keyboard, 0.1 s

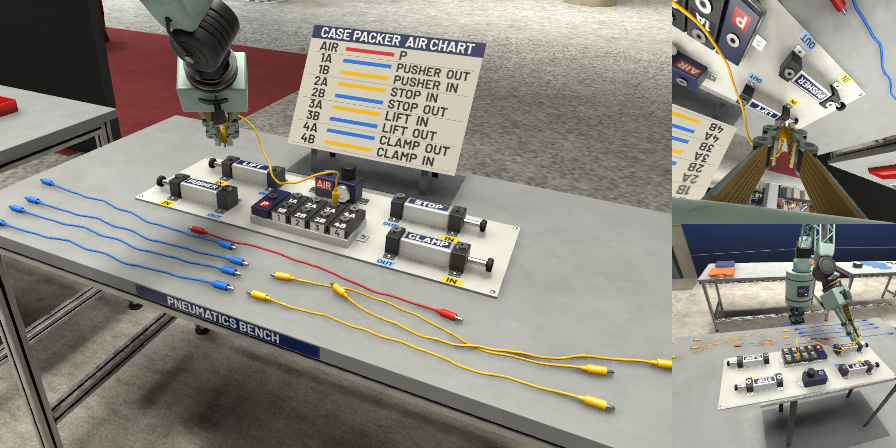R -229 417 1110, -9 74 67, -99 -1 -12, 12. Camera 567, 1 49 87, 100 -3 0

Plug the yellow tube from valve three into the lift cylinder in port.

> a2 f10 w14 x12
